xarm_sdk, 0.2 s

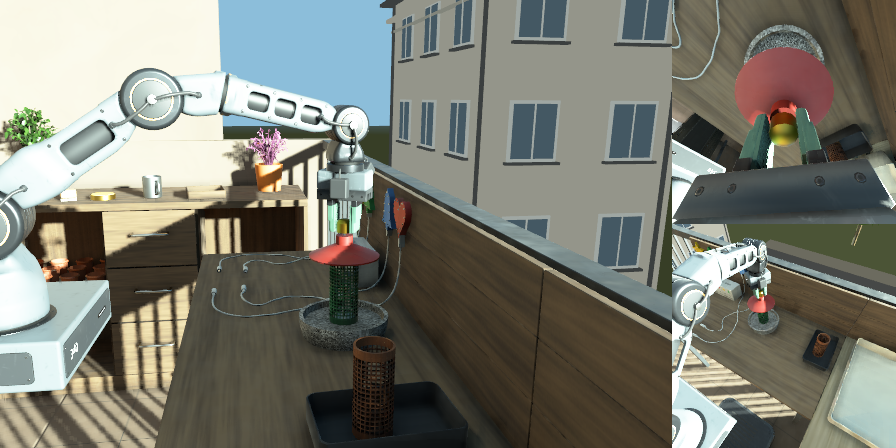R 640 101 223, 0 0 -100, 91 -42 0, 28. Camera 474 -942 456, 14 97 -22, 99 -14 1
arm.set_servo_cartesian([639.9, 101.2, 222.9, -179.7, -0.1, 65.5])
arm.set_gripper_position(256)

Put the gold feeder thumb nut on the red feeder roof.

arm.set_servo_cartesian([639.7, 101.2, 217.9, -179.7, -0.2, 65.5])
arm.set_gripper_position(0)
